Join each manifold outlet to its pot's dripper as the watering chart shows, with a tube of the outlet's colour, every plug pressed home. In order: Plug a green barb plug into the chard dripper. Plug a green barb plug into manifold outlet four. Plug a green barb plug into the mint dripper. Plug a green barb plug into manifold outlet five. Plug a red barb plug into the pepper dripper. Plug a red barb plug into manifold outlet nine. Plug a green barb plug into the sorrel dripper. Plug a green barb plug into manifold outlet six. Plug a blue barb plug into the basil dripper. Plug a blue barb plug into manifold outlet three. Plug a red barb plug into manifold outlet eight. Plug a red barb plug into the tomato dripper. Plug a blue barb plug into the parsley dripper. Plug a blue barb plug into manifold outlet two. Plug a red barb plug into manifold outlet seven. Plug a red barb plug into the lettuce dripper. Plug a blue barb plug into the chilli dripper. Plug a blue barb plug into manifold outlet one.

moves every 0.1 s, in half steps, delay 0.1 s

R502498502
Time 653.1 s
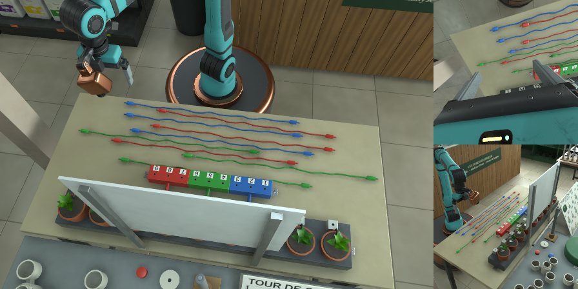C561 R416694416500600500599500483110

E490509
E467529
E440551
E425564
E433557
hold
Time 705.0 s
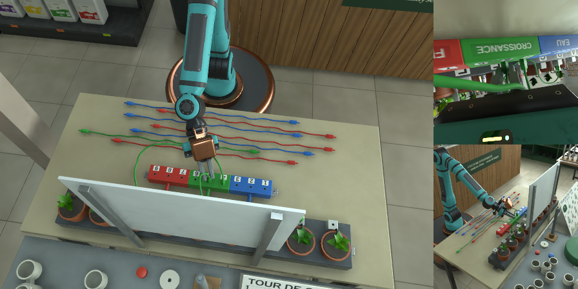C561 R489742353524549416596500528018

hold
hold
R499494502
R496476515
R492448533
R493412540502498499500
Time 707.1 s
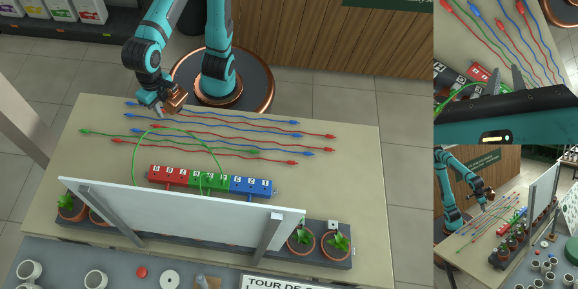C561 R446720404502600497553501585024

R343556548527456556500
R345558536521460554500
R364566498517464547500
R390574455512468542500
R429570424509476531500
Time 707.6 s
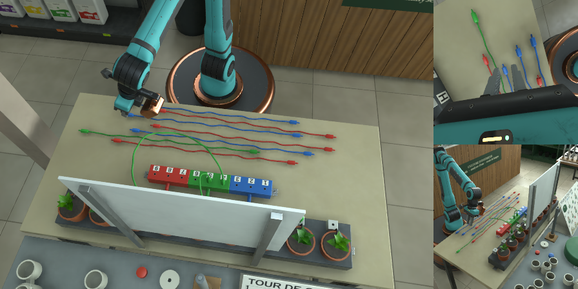C561 R413733410462592509524500597024

R463558418504486519500
R486536440500492510500
R498520466
R500508488
hold
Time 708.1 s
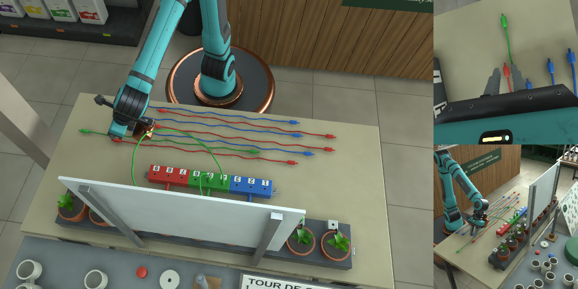C561 R405742397451587508516500599024

hold
hold
R502498502
hold
hold
R504518497
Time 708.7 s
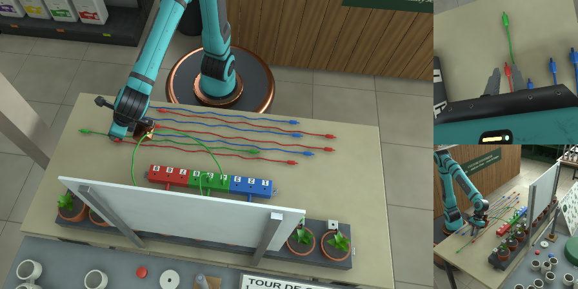C561 R406743397451587507516500599024

R505540495
R505554495
R504550497
R504536499
R502524502
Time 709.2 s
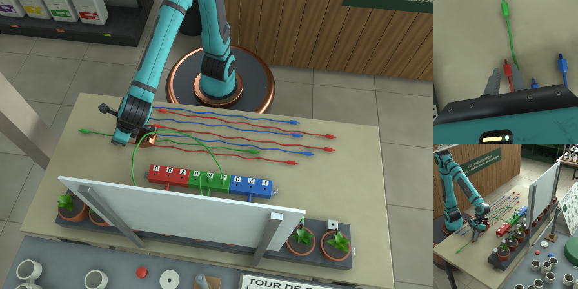C561 R406753396451587508516500599024

hold
R500502502500500500476
hold
hold
hold
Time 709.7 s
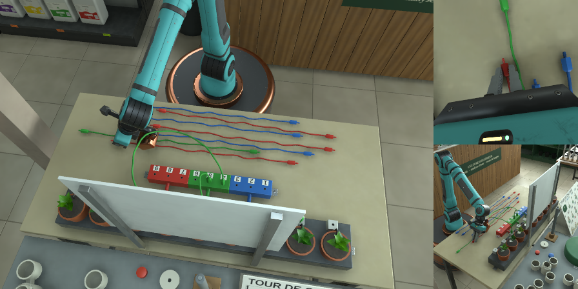C561 R406754396451587508516500599015

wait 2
R503466508500502498500
R505434519499506492500
R510402551495516481500
R515392575492528467500
R525380566487540456500
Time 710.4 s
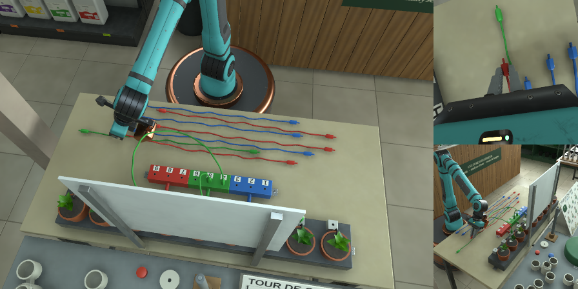C561 R407741403460591509524501597015

R536370530481546447500
R542370479477550444500
R539378440471552443500
R532392414467552445500
R526406401461552446500
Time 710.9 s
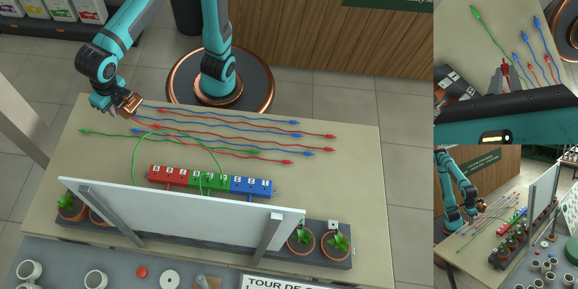C561 R415714398501600498558501582014

R518424394457554449500
R511440387450554453500
R501460381447554457500
R495474377443554462500
R492486372442554467500
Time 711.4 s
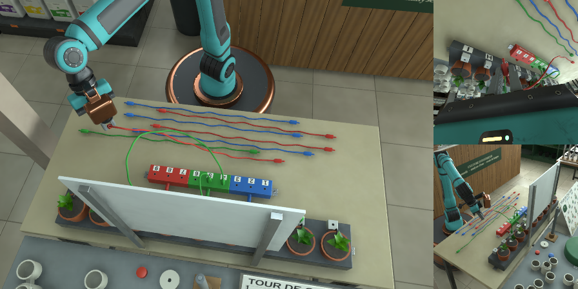C561 R417702374526587458585500553014

R490498367439554474500
R493522364438552480500
R494552370440550484500
R493590399453542489500
R494614433467530494500
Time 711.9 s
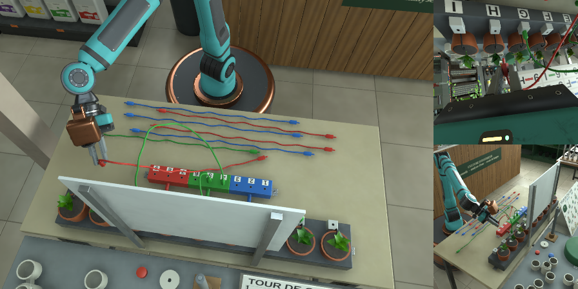C561 R415709345515556419598500518014

R496614465482518499500
R499596480
R501560490
R502532496500500500500
hold
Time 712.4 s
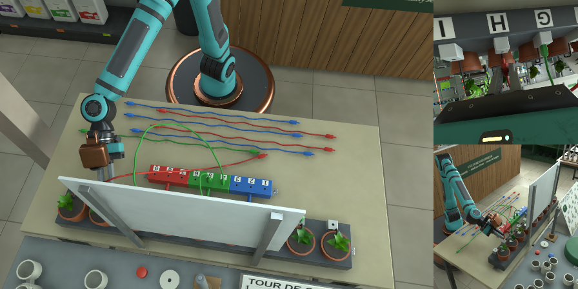C561 R414728340509550414599500511014

hold
hold
hold
hold
hold
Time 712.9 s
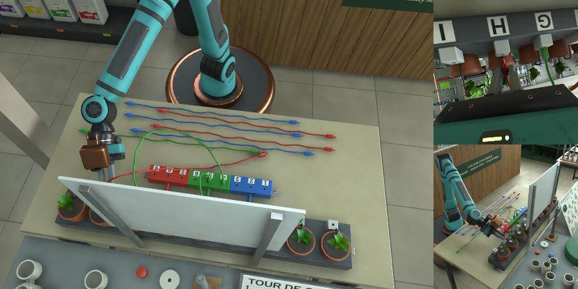C561 R414728340509550414599500511014

hold
R504498500
hold
hold
R502496502
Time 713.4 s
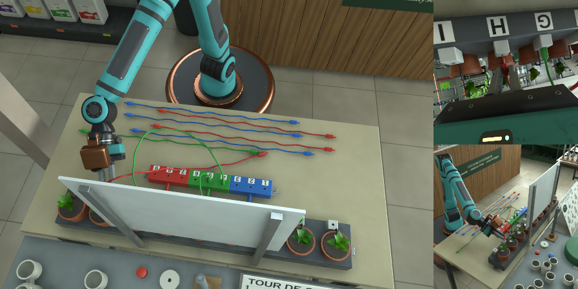C561 R415728340509550414599500511014

hold
hold
R502500502
R502504502
R502508500
R502510500
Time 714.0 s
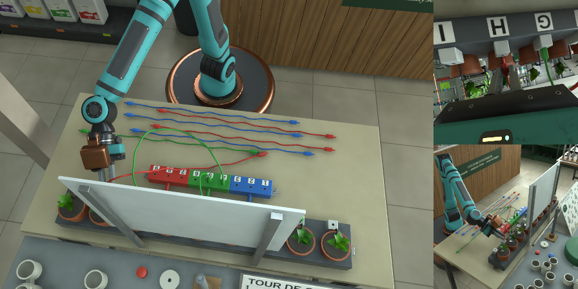C561 R415729340509550414599500511014

R504510500
R504510502
R502510502
R502514502
R502516502
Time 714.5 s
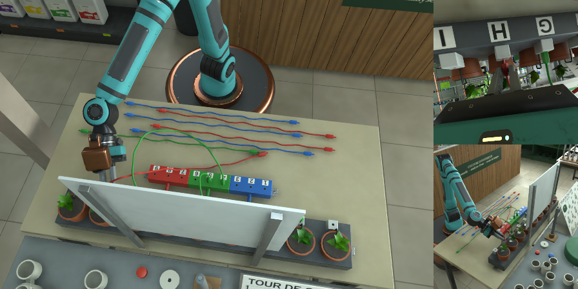C561 R415731340509549413599500511014

R502516502
R502518502
R502522502
R502524502
R504522502
